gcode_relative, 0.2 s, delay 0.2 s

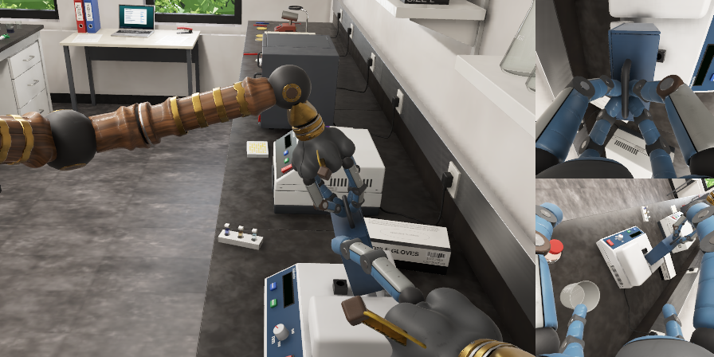R 523 -271 1360, 33 77 -54, 94 -34 8, 195, tips 0 -110 179, 109 0 179, 0 109 179, -109 0 179. L 915 48 1246, 34 -32 -89, -94 -6 -33, 14, tips 0 17 178, 16 0 178, 0 -16 178, -17 0 178. Camera 112 -500 1795, 64 62 -46, 71 -71 3

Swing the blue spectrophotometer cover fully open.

T1 G91 G1 X0.1 Y0.0 Z0.0
T2 G91 G1 X-19.0 Y17.9 Z-28.7 A-1.0 B-1.2 C-0.3 S0.0
T2 M100 (index) 1.4 0.7 0.7
T2 M100 (middle) -1.2 0.1 0.0
T2 M100 (ring) 1.2 0.0 -0.7
